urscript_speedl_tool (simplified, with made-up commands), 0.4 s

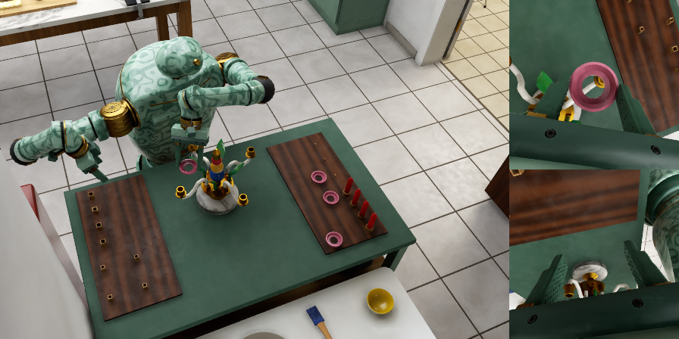R -439 1268 1002, 31 94 14, -40 0 92, 70. L -156 1230 1005, -7 87 -49, -99 0 14, 57. Base. Camera 1509, 3 78 63, 100 -4 0

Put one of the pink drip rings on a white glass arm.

right: speedl(in_tool([0.000, 0.000, 0.000, 0.00, 0.00, 0.00]), a=5)
right: rq_move(92)
left: speedl(in_tool([-0.044, 0.054, 0.169, -0.02, -0.01, 0.06]), a=5)
left: rq_move(146)
set_base([0.000, 0.000, 0.000])
